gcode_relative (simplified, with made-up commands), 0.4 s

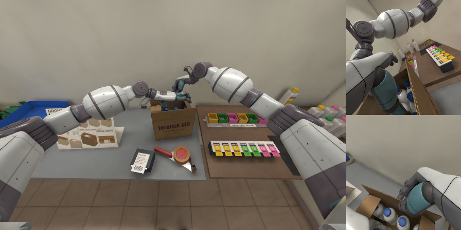R 786 -12 1058, -31 45 -84, 93 31 -18, 0, tips 22 47 153, 34 66 154, 9 65 154. L 673 -18 1029, 7 -41 -91, -15 90 -41, 119, tips 21 45 130, 30 -159 131, 6 -160 132. Base. Head 0 46. Camera 132 0 1533, 70 0 -72, 0 -100 0

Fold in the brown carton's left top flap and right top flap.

T1 G91 G1 X0.0 Y0.0 Z0.0 A0.0 B0.0 C0.0 S0.2
T2 G91 G1 X1.0 Y4.9 Z-23.5 A12.1 B1.7 C0.2 S119.0
T2 M100 (thumb) 0.4 -1.3 0.3
